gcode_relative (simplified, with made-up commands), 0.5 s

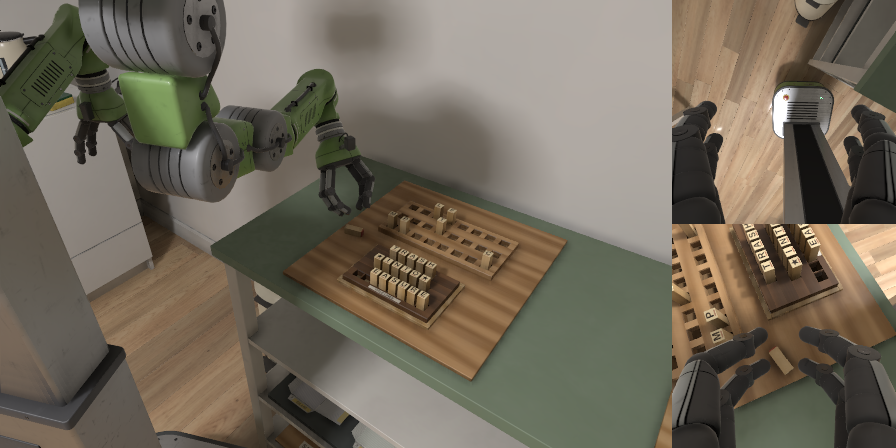R 444 -334 88, -43 -40 -81, -68 73 0, 30, tips 18 -23 146, 18 23 146, -18 23 146, -18 -23 147. L 359 148 192, 0 0 -100, 0 -100 0, 126, tips 18 74 147, 18 -74 147, -18 -74 147, -18 74 147. Base. Camera -405 -518 665, 79 21 -58, 24 -97 -2

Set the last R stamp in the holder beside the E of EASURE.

T1 G91 G1 X4.5 Y2.9 Z3.4 A-6.1 B6.4 C16.7 S29.9
